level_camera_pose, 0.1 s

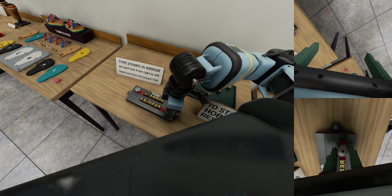R 99 379 201, -1 100 0, -23 0 -97, 26. L -363 124 134, 0 100 0, -95 0 -30, 110. Base. Head -17 56. Camera 438, 0 83 56, 100 0 0
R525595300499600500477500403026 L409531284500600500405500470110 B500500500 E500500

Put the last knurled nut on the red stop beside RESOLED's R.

R524595300499600500477500403000
